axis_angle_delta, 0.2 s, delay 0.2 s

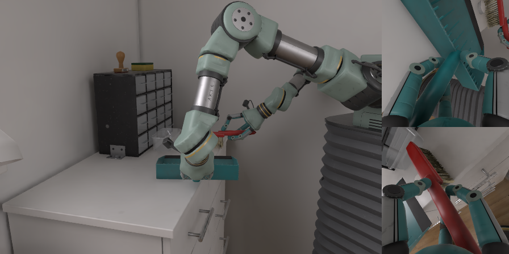R 511 274 52, 56 52 -64, -29 -60 -75, 19, tips 0 -36 146, 7 5 146, -7 4 146. L 278 567 32, 66 -42 -62, 52 -35 78, 18, tips 0 37 146, 8 -4 147, -4 -3 148. Camera -403 982 357, 84 -49 -23, -50 -87 0

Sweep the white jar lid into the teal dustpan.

right position: -10.5 6.6 0.7; rotation: -0.06 -0.06 1.00 11.7; gripper: 0.4; thumb: 0.0 1.2 -0.3; index: -1.5 -1.0 -1.0; middle: 1.4 -0.9 -0.9
left position: -0.1 0.0 -0.2; rotation: -0.25 0.76 0.60 0.2; gripper: 0.3; thumb: 0.0 -0.6 -0.1; index: -0.9 0.4 -0.4; middle: 1.0 0.6 -0.6
